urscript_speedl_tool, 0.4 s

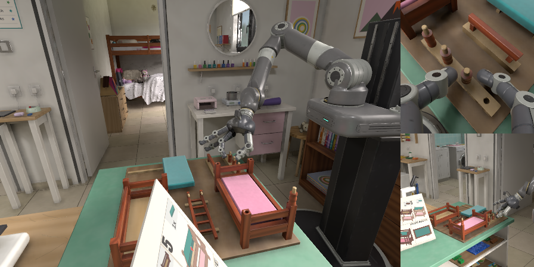R 111 385 762, -40 67 -62, -84 1 55, 27, tips 0 -26 175, 30 125 156, 0 24 178, -30 125 157. Base. Camera 438, -1 36 93, 100 2 0

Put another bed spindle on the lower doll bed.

speedl(in_tool([0.000, 0.000, 0.000, 0.00, 0.00, 0.00]), a=5)
rq_move(232)
set_thumb([0.000, 0.015, -0.001])
set_index([0.000, -0.007, 0.006])
set_middle([0.000, -0.023, -0.002])
set_ring([0.000, 0.000, 0.000])
set_base([0.000, 0.000, 0.000])
